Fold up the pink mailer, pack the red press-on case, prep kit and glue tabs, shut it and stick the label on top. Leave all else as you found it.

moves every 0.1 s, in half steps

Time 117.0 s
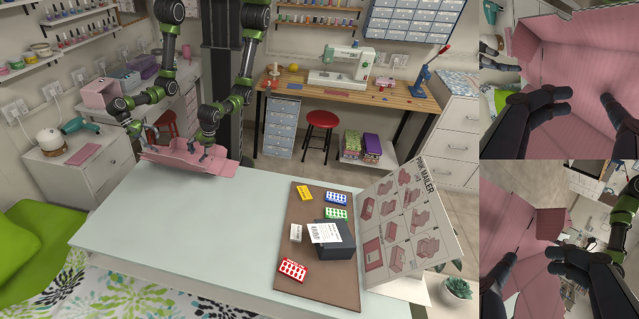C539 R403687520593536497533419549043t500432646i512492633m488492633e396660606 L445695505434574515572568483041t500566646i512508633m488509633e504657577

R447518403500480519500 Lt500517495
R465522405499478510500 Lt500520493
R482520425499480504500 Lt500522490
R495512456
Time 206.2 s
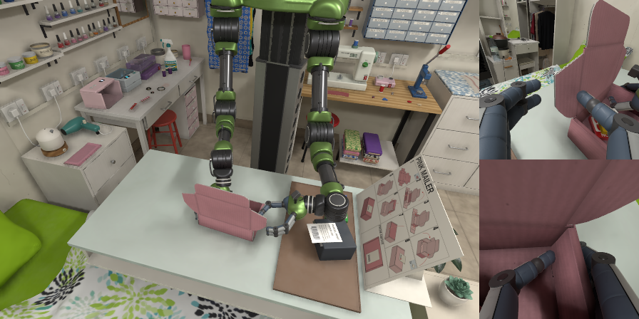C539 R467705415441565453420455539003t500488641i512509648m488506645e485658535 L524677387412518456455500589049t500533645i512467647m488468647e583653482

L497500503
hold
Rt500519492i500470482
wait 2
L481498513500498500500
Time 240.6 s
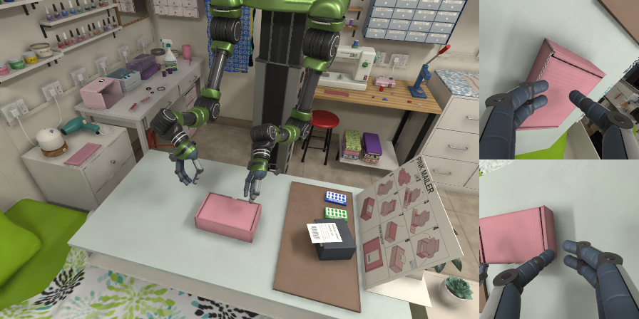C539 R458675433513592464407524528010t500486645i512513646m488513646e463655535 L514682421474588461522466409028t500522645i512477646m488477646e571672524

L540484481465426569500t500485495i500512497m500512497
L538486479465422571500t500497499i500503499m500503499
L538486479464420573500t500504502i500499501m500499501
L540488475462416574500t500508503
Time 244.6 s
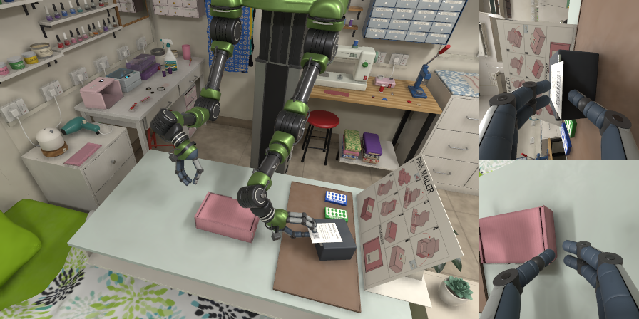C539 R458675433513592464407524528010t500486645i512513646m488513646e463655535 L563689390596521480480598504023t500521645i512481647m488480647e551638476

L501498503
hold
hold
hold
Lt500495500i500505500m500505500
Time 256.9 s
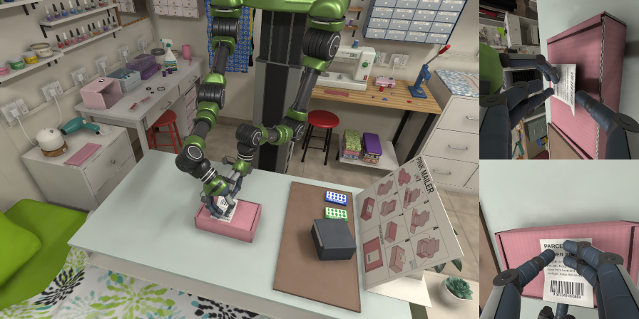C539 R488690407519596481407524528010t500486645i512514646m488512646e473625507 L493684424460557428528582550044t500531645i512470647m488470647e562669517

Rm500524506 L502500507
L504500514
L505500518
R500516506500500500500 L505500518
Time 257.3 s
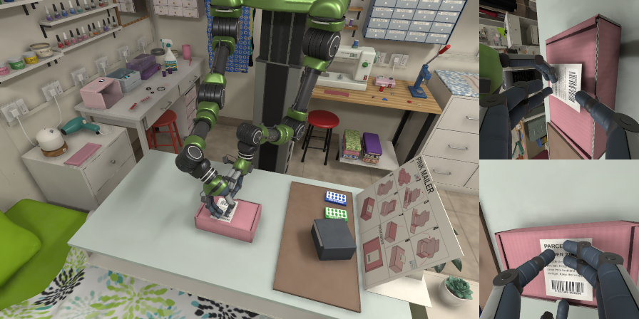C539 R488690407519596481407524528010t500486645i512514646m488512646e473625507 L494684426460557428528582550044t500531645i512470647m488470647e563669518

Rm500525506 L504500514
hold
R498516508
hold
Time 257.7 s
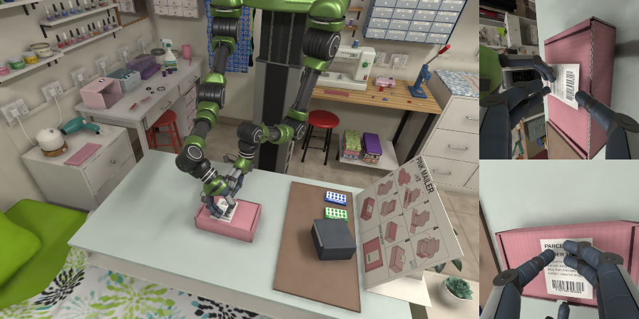C539 R488689407520596481407524528010t500486645i512514646m488513646e473625507 L494684427460557428528582550044t500531645i512470647m488470647e564670519

R498516508m500525506
hold
Rm500525507 L504496508t500509500i500492500m500492500
L510490522t500517500i500483500m500483500
R499510508 L519480540t500517500i500483500m500483500
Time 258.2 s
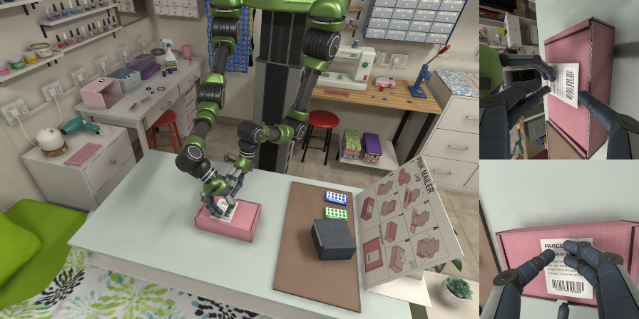C539 R488689407520596481407524528010t500486645i512514646m488513647e473625507 L495683428460557428528582550057t500538646i512464647m488463647e564670520

R500498513m500526506 L525470552
R506492521 L529462566
R513492531503498499500 L532454584
R517498539m500518503 L527456580
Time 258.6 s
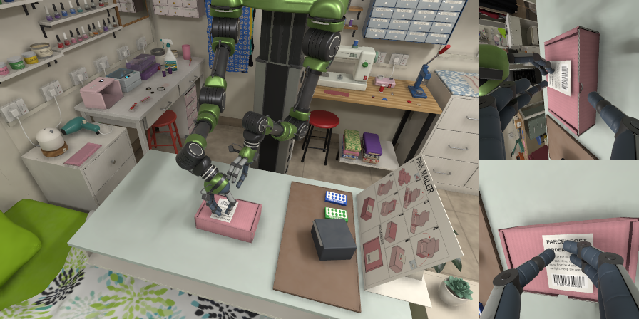C539 R489687409520596481407524528016t500486645i512514646m488524651e474631510 L500677439460557428528582550079t500549645i512452647m488452647e569672526

R519508540503498499500m500511501 L518472554
R517516533m500505500
R512526523m500500499
R507524517m500496499 L500500500
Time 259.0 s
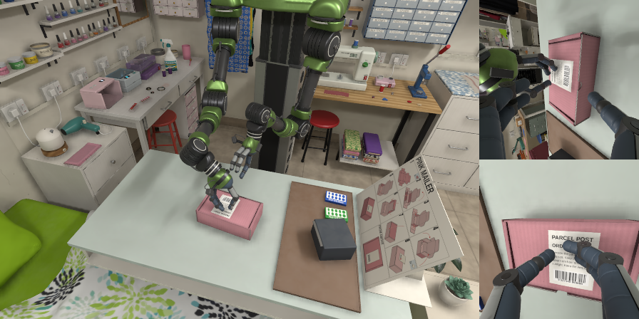C539 R491687414520596482407524528018t500486645i512514646m488529650e475637515 L502674446460557428528582550080t500549645i512452647m488452647e571673529

R508510519m500494499
R515502532m500492500
R517502539m500493500
R513504538m500493499
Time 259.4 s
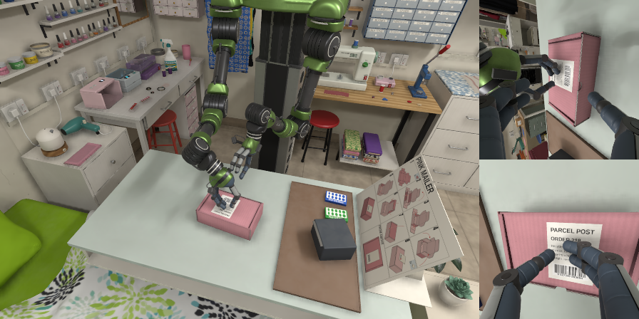C539 R493688418520596483407524527014t500486645i512514646m488520649e476642518 L502674445460558428528582550080t500549645i512452647m488452647e571673529

R508514528m500494498
R503510516m500495498
R501494509
R501482504m500499500
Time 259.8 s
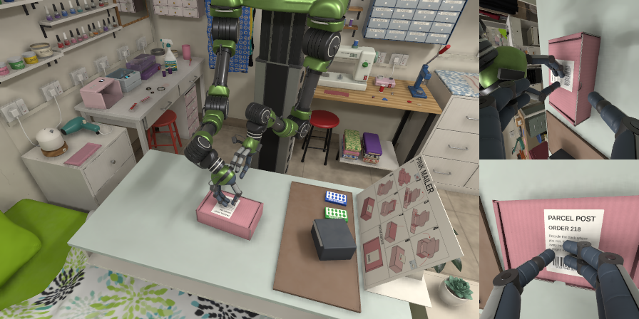C539 R494690421520596483407525527010t500486645i512514646m488513646e476646522 L502674446460557428528582550080t500549645i512452647m488452647e571673529

hold
Rm500501500
Rm500501500
hold
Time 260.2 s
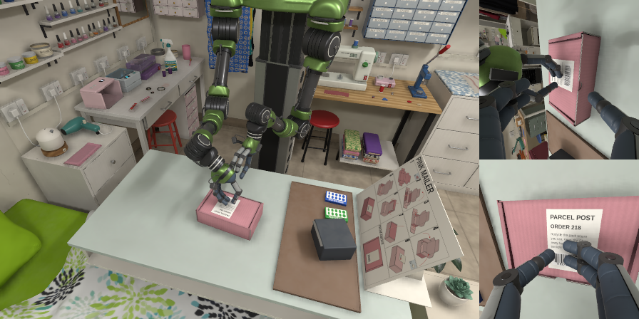C539 R494688421520596483407525528011t500486645i512514646m488514647e476646522 L502674445460557428528582550080t500549645i512452647m488452647e571673529

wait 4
R501498503
L501498504
hold
hold
hold
R499476502t500495500i500505500m500505500
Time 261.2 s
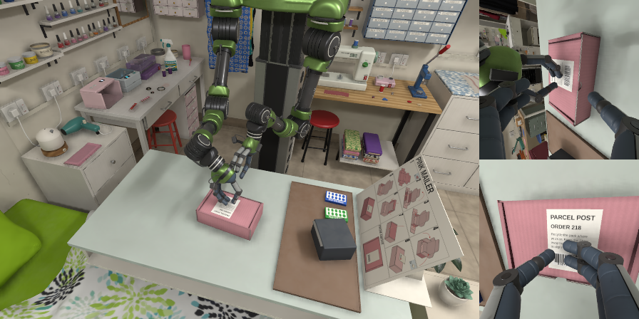C539 R494688421520596483407525527011t500486645i512514646m488514647e476646522 L502674446460557428528582550080t500549645i512452647m488452647e571673529

R499450502t500487500i500513500m500513500
R499424502t500481500i500519500m500519500
R501410503
R501396503i500509500
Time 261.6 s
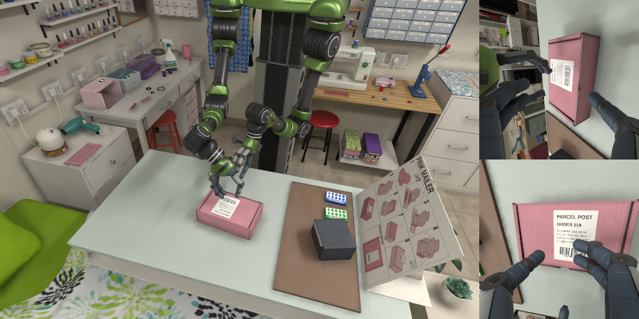C539 R494677421520596482407525527043t500469645i512530646m488529647e476644520 L502674446460557428528582550080t500549645i512452647m488452647e571673529

R501392503
R499418502m500501500
hold
R499486502
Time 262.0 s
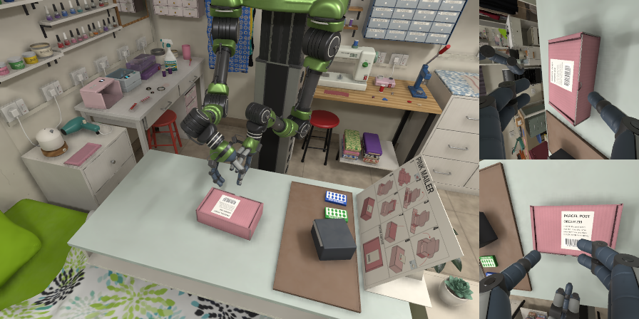C539 R494663421520596482407525528050t500466645i512533646m488533647e476641517 L502674446460557428528582550080t500549645i512452647m488452647e571673529

hold
hold
R516528509 L533494515492508499500
R529556515 L566490523482516496500
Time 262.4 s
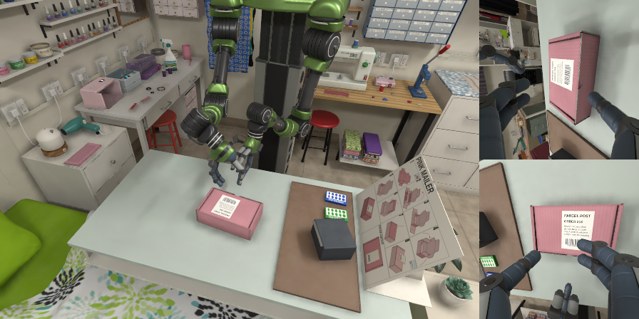C539 R495665421520596483407525527050t500466645i512533646m488533647e476641518 L504674447459556428529583548080t500549645i512452647m488452647e572673530

R539580521 L598482516476526488500
R539580521 L611474495475532479500
R530578518 L610468470475538467500
R517574512 L606468450476542457500
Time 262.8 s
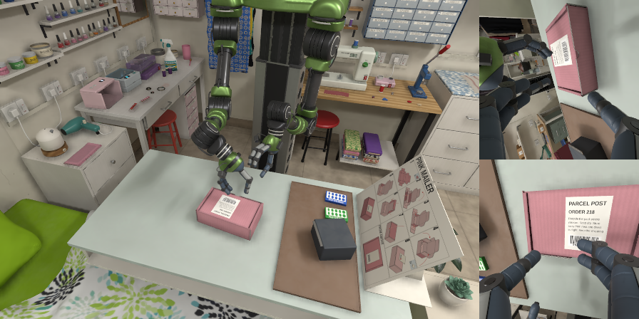C539 R501679425520596483407524528050t500466645i512533646m488533647e479647523 L523669445451551429548583528080t500549645i512452647m488452647e581675538

R506564506 L595464432477544447500
R503552503 L586462416477546440500
R501540503 L574462400483546436500
R501532503 L561466394488542438500
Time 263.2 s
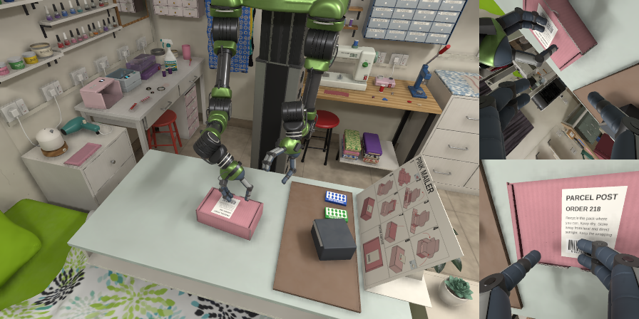C539 R502688425520596483407525528050t500466645i512533646m488533647e480649525 L537663431452560436578563501080t500549645i512452647m488452647e578674529

R501520503 L540474420496528455500
L520486458498514474500
hold
Rm500502501
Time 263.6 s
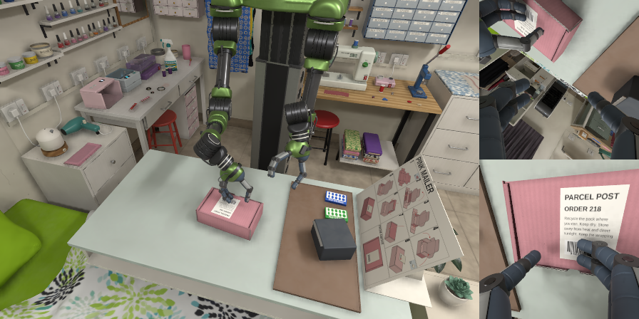C539 R502689425520596483407524528049t500466645i512533646m488532646e480649525 L541661423456567440586550493080t500549645i512452647m488452647e575671519

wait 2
Rm500503502
hold
L498498499
hold
Rm500504502 L498498499
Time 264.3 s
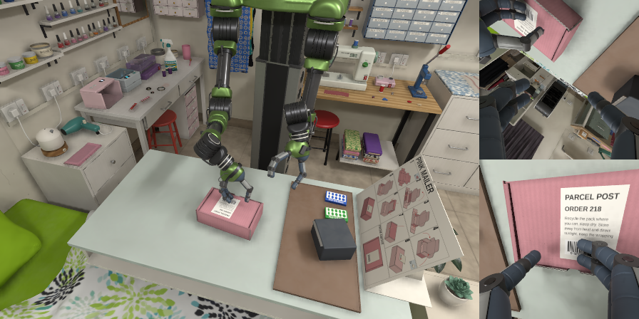C539 R502689425520597483407524527049t500466645i512533646m488532646e480649525 L541661423456567440586550493080t500549645i512452647m488452647e575671518

hold
hold
R501502503 L499494502
R501488503e498482499 L499480502e499482497
R501470503m500505502e498464499 L499462502e499464497
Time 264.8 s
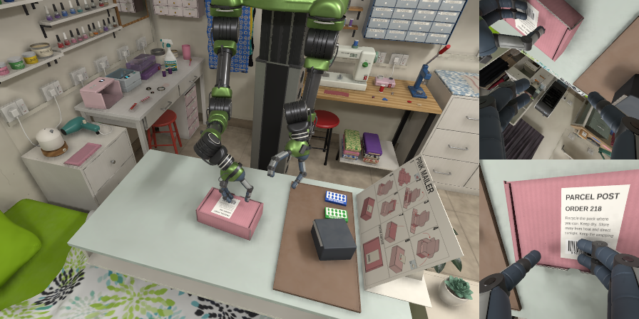C539 R502688425520597483407524528050t500466645i512533646m488534648e480649525 L541659422456567440586550493080t500549645i512452647m488452647e574671518

R499452504e498450499 L499450502e500450500
R499448504m500499499e498446499 L501450504e501448503
R499458504500500500500m500497498e499456497 L501460504e499458502
hold
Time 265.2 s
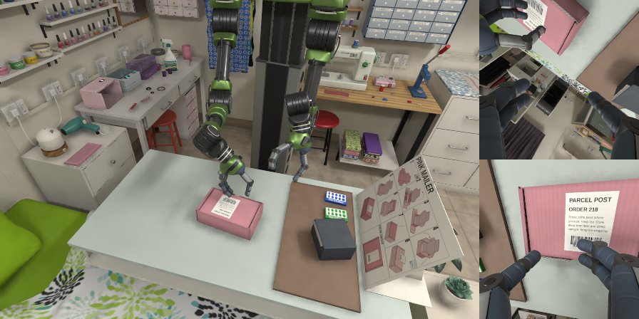C539 R502680425520596483407524527050t500466645i512533646m488534647e480641525 L541652423456567440586550493080t500549645i512452647m488452647e575662518

R499490502
hold
hold
hold
hold
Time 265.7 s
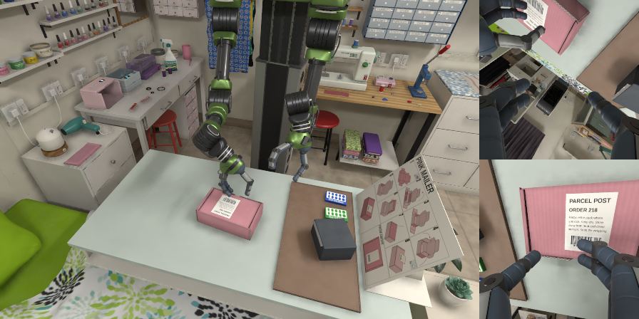C539 R502680425520596483407524528050t500466645i512533646m488533646e480640525 L541651422456567440586550493080t500549645i512452647m488452647e574661518

R464498541496492513500 L521484452503510484500t500498500i500502500m500501500
R426498579491486529500 L543472398508520467500t500495500i500505500m500509500
R396500608487480540500 L561460356515528452500t500495500m500510500
R388500615487480542500 L566458347521530448500t500495500i500505500m500504500
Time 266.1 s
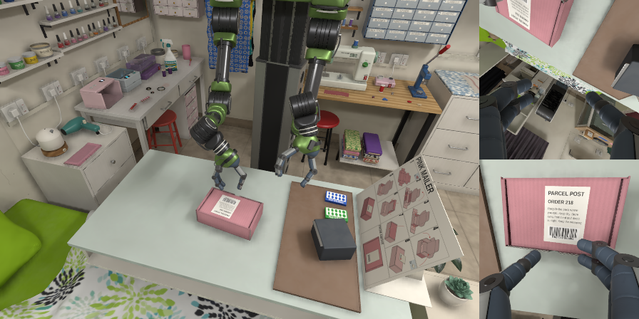C539 R492680435509597479403513521050t500466645i512533646m488533646e479647534 L546648409461575447592537486071t500545645i512456647m488458647e572656504

R385500617486480544500 L568456345521528446500t500495500i500505500m500504500
R386498619488480544500 L568456347523528447500t500495500i500505500
R386498619488478544500 L568456347521528446500t500493499i500505500m500506499
R389498618488478544500 L564456350521528448500t500498500i500502500m500501500
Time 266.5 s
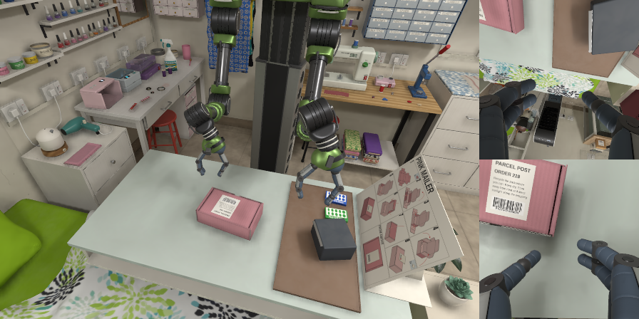C539 R472680454487595471401489508050t500466645i512533646m488533646e477657551 L558642382480591464596511473061t500539645i512461647m488462647e569637477

R394500609489480541500 L559460359520526452500i500501500
R403500601490482539500 L554462370518524455500
R406500598490482537500 L543470398514520462500
R400500604490482539500 L526480439
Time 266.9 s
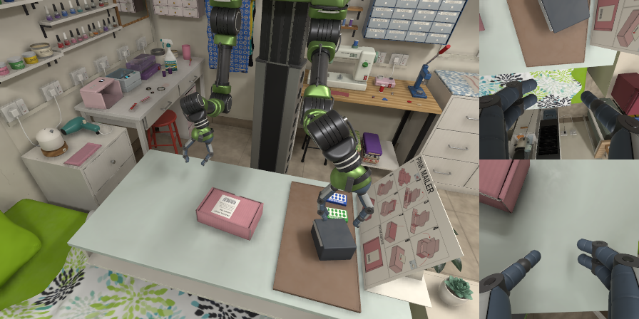C539 R454680471470587461406467499050t500466645i512533646m488533646e477662567 L569636359501597478591490459060t500539645i512462647m488462647e568612459

R393500613491480541500
R387500617491478541500
R385498617493476542500
R385498617498476539500
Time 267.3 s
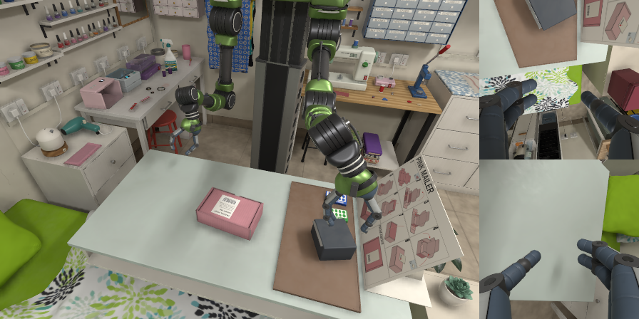C539 R435679490457576452417446490050t500466645i512533646m488533646e481665584 L570635356504598478589486457060t500539645i512462647m488462647e568608457

R386498615501476538500
R386496615503476537500
R385496617506474535500
R383494616506474535500 L501498503
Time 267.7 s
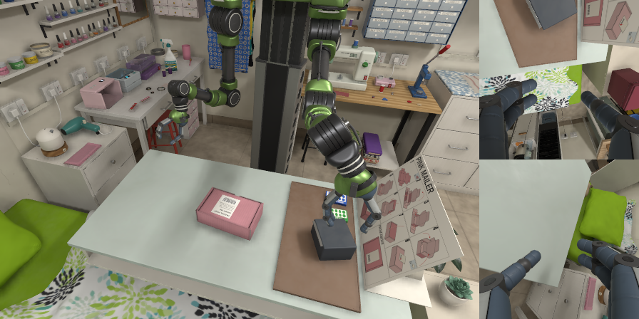C539 R415679509449566445433430478050t500466645i512533646m488533646e487665592 L570635356504597478589486457060t500539645i512462647m488462647e568608457

R383494616506474533500
R383494616506474533500
R383496616506474533500
R383496618508474534500
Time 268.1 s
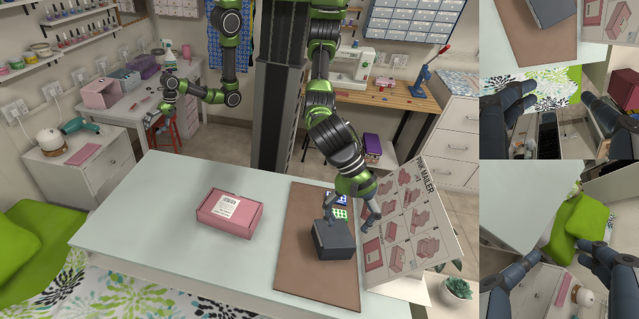C539 R395678528447558438452419466050t500466645i512533646m488533646e488665591 L570635356504597478589486457060t500539645i512462647m488462647e568608457

R399494600507478530500
R435496565
hold
hold
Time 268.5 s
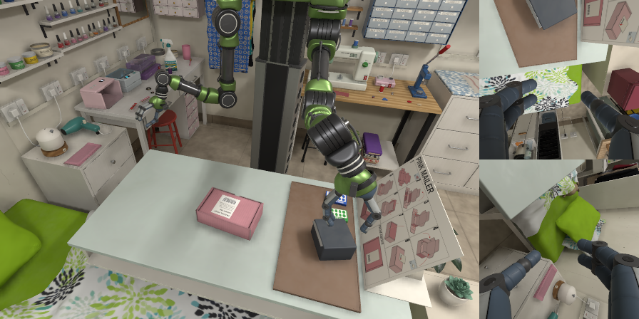C539 R382677541447553434466415459050t500466645i512533646m488533646e484665589 L570635356504597478589486457060t500539645i512462647m488462647e568608457

hold
R501498503499500502500
hold
hold
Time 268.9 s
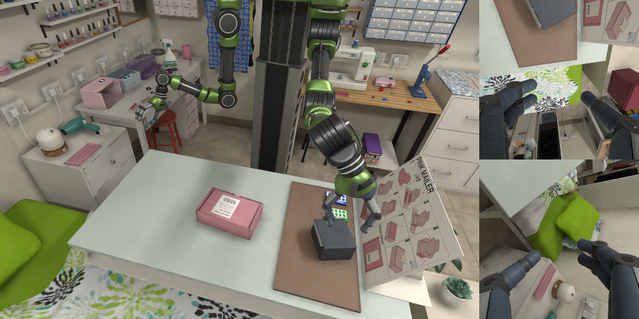C539 R382677541446552434467415459050t500466645i512533646m488533646e484665589 L570635356504597478589486457060t500539645i512462647m488462647e568608457

hold
hold
R500500500
L503498505
R500500500
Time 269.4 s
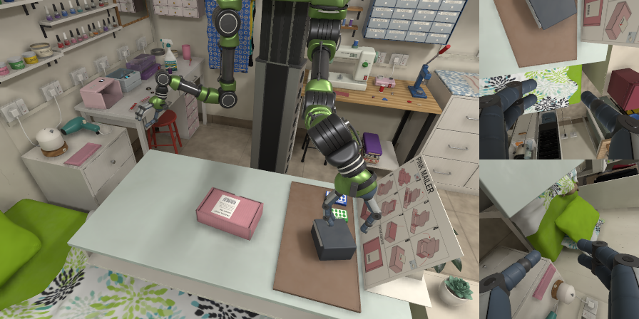C539 R382677541446552434467415459050t500466645i512533646m488533646e484665589 L570635356504597478589486457060t500539645i512462647m488462647e568608457

hold
hold
hold
B494503504
B482509511
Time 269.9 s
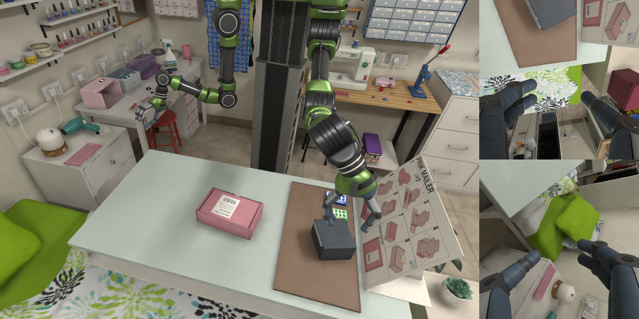C539 R382677540447553434467415459050t500466645i512533646m488533646e485665590 L571635357505597478589486457060t500539645i512462647m488462647e569608458

L507496504500500500500 B469516520
B458522526
L516494509 B450526531
B446528533
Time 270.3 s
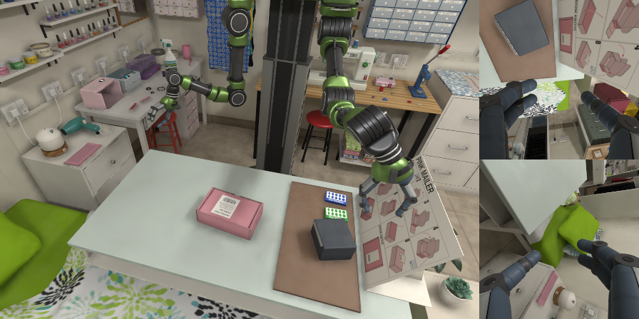C539 R401677541451552430470415457050t500466645i512533646m488533646e499665597 L603635371506597479592486464060t500539645i512462647m488462647e593609472

R500500500 B448527533
B454523529
B463518524
B475513517
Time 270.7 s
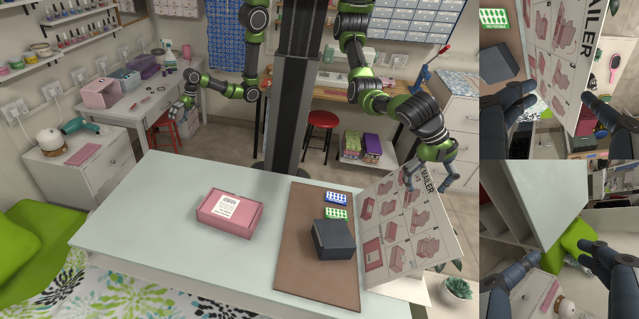C539 R423676543457552426474415455050t500466645i512533646m488533646e515665607 L639635392508597479595487472060t500539645i512462647m488462647e619608490

B489507508
hold
hold
hold
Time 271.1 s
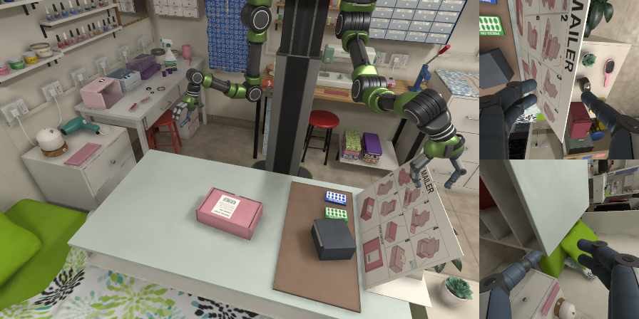C539 R426677542459552426474415454050t500466645i512533646m488533646e518665608 L644635394508598479595486473060t500539645i512462647m488462647e623608493

hold
hold
hold
hold
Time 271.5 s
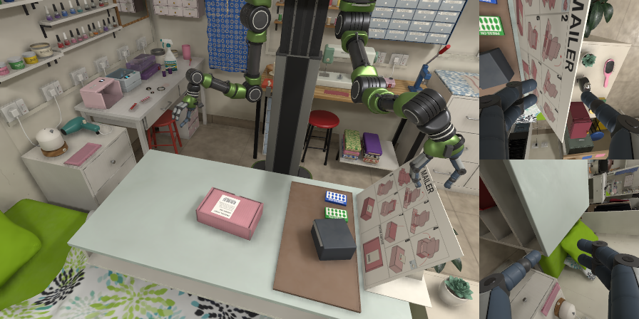C539 R426677543459552425475415454050t500466645i512533646m488533646e518665608 L644635394508597479595486473060t500539645i512462647m488462647e624608493

hold
hold
hold
hold
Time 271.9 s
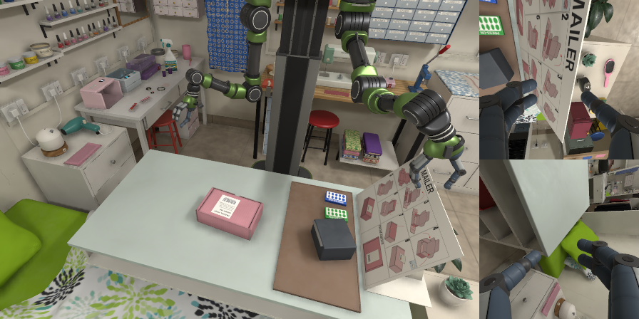C539 R426677542459552426474415454050t500466645i512533646m488533646e518665608 L644635394508597479595486473060t500539645i512462647m488462647e624608493

hold
L519508500500498500500t500495500i500505500m500505500
L532522498
L532536498t500497500i500502500m500502500
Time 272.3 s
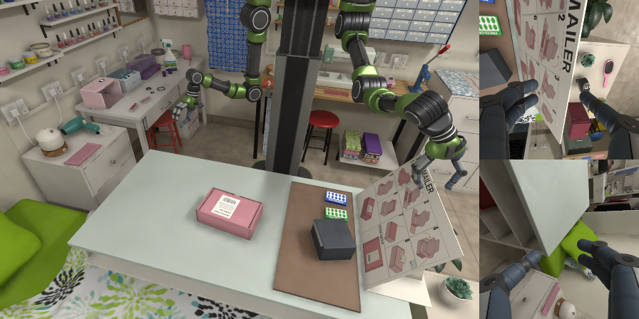C539 R426677543459552425474415454050t500466645i512533646m488533646e518665608 L646636394509597479596486474054t500536645i512465647m488465647e625608493

L519548500t500488498i500509499m500510498
L508552501t500496499i500503499m500504499
L501552503t500501500i500501500m500500499
L499536504m500496501
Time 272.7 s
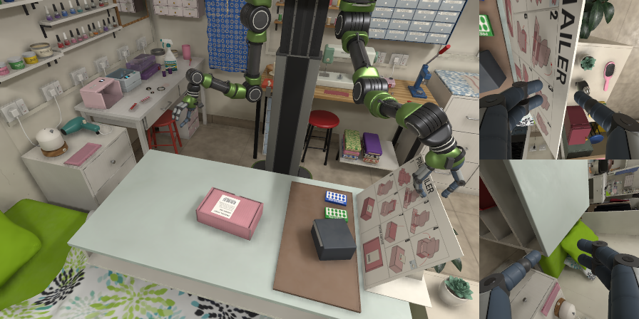C539 R426677542459552425475415454050t500466645i512533646m488533646e518665608 L649645393509598480596486474044t500530645i512469646m488470646e626610494

hold
hold
L501498503i500499500
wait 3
Lt500496500i500504500m500505500
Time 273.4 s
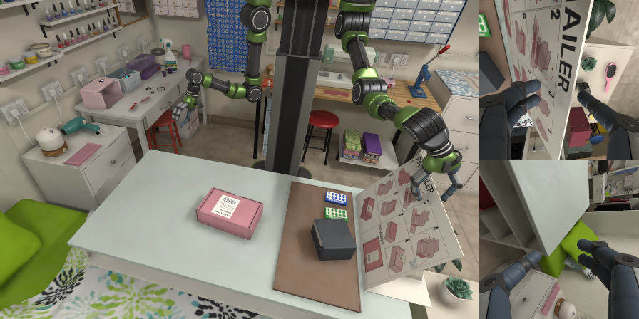C539 R426677542459552425475415454050t500466645i512533646m488533646e518665608 L648648393509598480596486474050t500534645i512467646m488467647e626611495

Li500505500
Lt500495500m500505500
Lt500496500i500505500m500506500
Lt500496500i500505500m500506500
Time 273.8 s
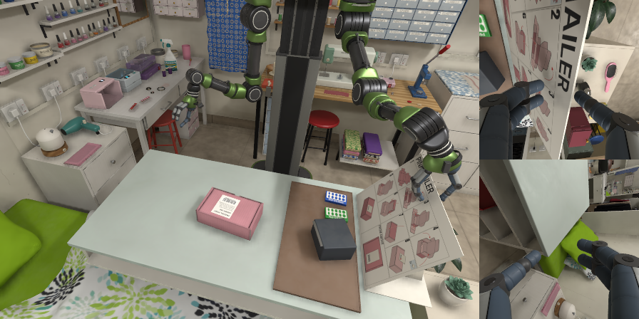C539 R426677542459552425475415454050t500466645i512533646m488533646e518665608 L648648393509598480596486474040t500529645i512472646m488472647e626611495

Lt500496500i500505500m500506500
Lt500496500i500505500m500506500
Lt500496500i500505500m500506500
Lt500496500i500505500m500506500
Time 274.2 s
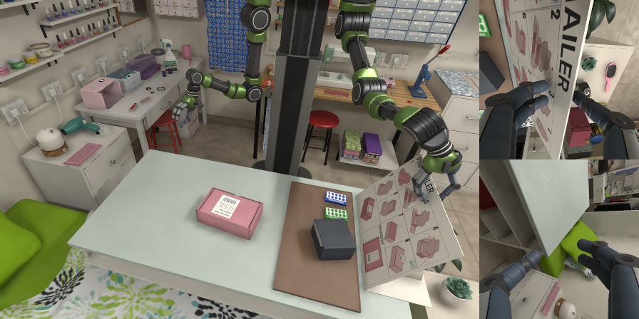C539 R426677542459552425475415454050t500466645i512533646m488533646e518665608 L648648393509598480596486474029t500524645i512478646m488479647e626611495

Lt500496500i500504500m500506500
Lt500496500i500504500m500506499
Lt500496500i500504500m500506499
Lt500496500i500504500m500505500
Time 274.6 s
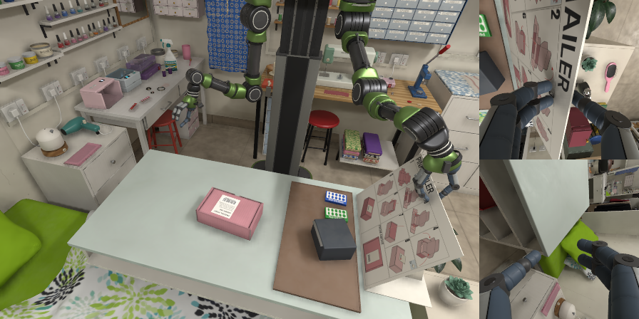C539 R426677542459552425475415454050t500466645i512533646m488533646e518665608 L648648393509598480596486474018t500520645i512483646m488486646e626611495

Lt500496500i500504500m500504500
Lt500496500i500505500m500504500
Lt500496500m500505500
Lt500496500i500505500m500505500
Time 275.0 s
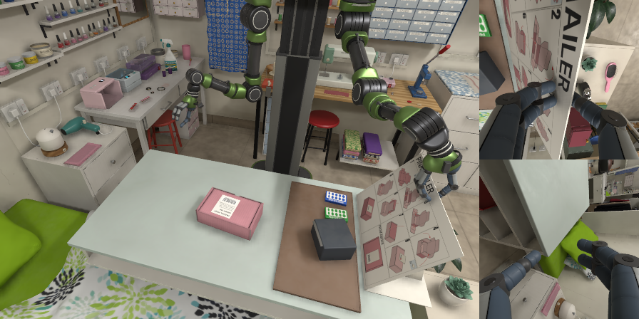C539 R426677542459552425475415454050t500466645i512533646m488533646e518665608 L648648393509598480596486474009t500515645i512487647m488491647e626611495

Lt500496500i500501500m500502500
Lt500494497i500505498m500505497
Lt500486493i500511495m500511494
Lt500481489i500517492m500517491
Lt500481491i500516493
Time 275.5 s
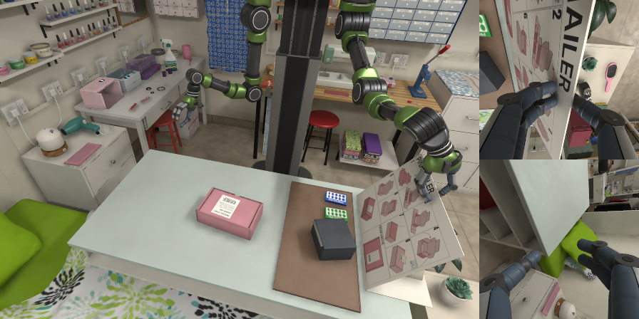C539 R426677542459552425475415454050t500466645i512533646m488533646e518665608 L648648393508598480596487474005t500513644i512489646m488492646e626611495

Lm500516493
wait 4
L501500503
hold
hold
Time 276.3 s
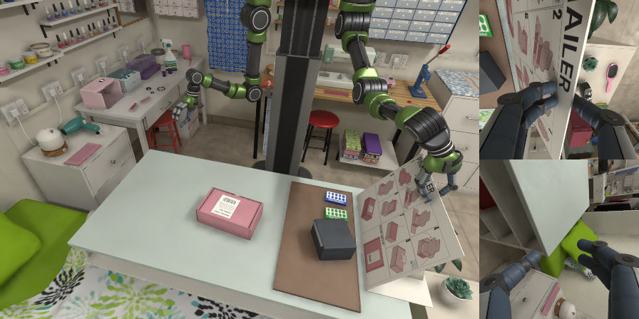C539 R426677542459552425475415454050t500466645i512533646m488533646e518665608 L648648393507598480596488474005t500512644i512489646m488492646e626611494

L501480503
L501460503
L497438503
L492424506
